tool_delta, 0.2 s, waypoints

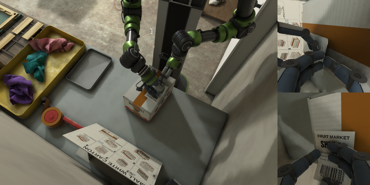R 82 888 424, 34 91 -25, -73 42 53, 12, tips 0 -14 145, 12 15 147, -12 15 147. L 115 883 486, -47 62 -63, 37 79 50, 0, tips 0 6 145, 12 -6 146, -12 -6 147. Base. Camera 1062, -1 90 44, 100 1 0

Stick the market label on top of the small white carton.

R493505509500500500499t500500500i500498499m500498499 L500500500t500492496i500507497m500507497 B500500500
